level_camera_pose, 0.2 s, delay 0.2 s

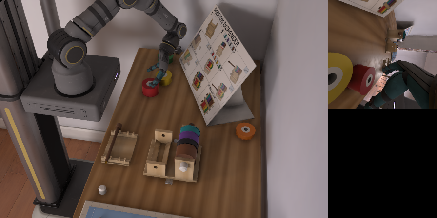R -52 964 1159, -70 71 -12, 17 0 -99, 81, tips 12 -9 104, 18 88 104, 4 88 105. Base. Camera 1024, 0 70 71, 100 0 0
R487741540430571488517500401081t500500500i500500500m500500500 B500500500

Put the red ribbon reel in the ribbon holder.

R487748540431571488517500401081i500499500
